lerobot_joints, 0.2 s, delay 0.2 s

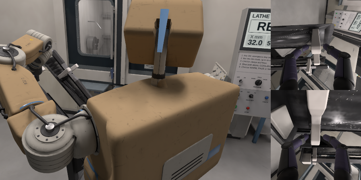R joints 20 -4 -51 57 19 -25 6, 513 -19 776, 78 25 -58, 45 42 79, 41, tips 0 -29 146, 0 28 146. L joints 114 15 -101 58 -67 -25 -20, 685 262 1231, 79 22 -57, 45 42 79, 40, tips 0 29 146, 0 -28 147. Torso joints 564. Base. Camera -298 314 1525, 73 -55 -40, -59 -81 4
{"right_j1.pos": 19.9, "right_j2.pos": -4.4, "right_j3.pos": -50.7, "right_j4.pos": 57.1, "right_j5.pos": 19.3, "right_j6.pos": -24.9, "right_j7.pos": 6.3, "right_grip.pos": 32, "right_thumb_x.pos": 0.0, "right_thumb_y.pos": -29.2, "right_thumb_z.pos": 145.9, "right_index_x.pos": 0.0, "right_index_y.pos": 28.2, "right_index_z.pos": 146.5, "left_j1.pos": 113.6, "left_j2.pos": 14.6, "left_j3.pos": -101.1, "left_j4.pos": 57.7, "left_j5.pos": -66.9, "left_j6.pos": -25.2, "left_j7.pos": -20.0, "left_grip.pos": 32, "left_thumb_x.pos": 0.0, "left_thumb_y.pos": 28.9, "left_thumb_z.pos": 145.6, "left_index_x.pos": 0.0, "left_index_y.pos": -28.0, "left_index_z.pos": 146.6, "t1.pos": 564.4, "forward.pos": 0.0, "left.pos": 0.0, "turn_left.pos": 0.0}

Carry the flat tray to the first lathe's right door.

{"right_j1.pos": 20.3, "right_j2.pos": -4.7, "right_j3.pos": -50.6, "right_j4.pos": 56.1, "right_j5.pos": 19.0, "right_j6.pos": -24.4, "right_j7.pos": 6.5, "right_grip.pos": 20, "right_thumb_x.pos": 0.0, "right_thumb_y.pos": -20.5, "right_thumb_z.pos": 145.9, "right_index_x.pos": 0.0, "right_index_y.pos": 20.1, "right_index_z.pos": 146.5, "left_j1.pos": 113.4, "left_j2.pos": 14.5, "left_j3.pos": -101.3, "left_j4.pos": 57.1, "left_j5.pos": -66.4, "left_j6.pos": -25.0, "left_j7.pos": -20.4, "left_grip.pos": 21, "left_thumb_x.pos": 0.0, "left_thumb_y.pos": 22.0, "left_thumb_z.pos": 145.5, "left_index_x.pos": 0.0, "left_index_y.pos": -19.9, "left_index_z.pos": 146.6, "t1.pos": 564.4, "forward.pos": 0.0, "left.pos": 0.1, "turn_left.pos": 0.0}
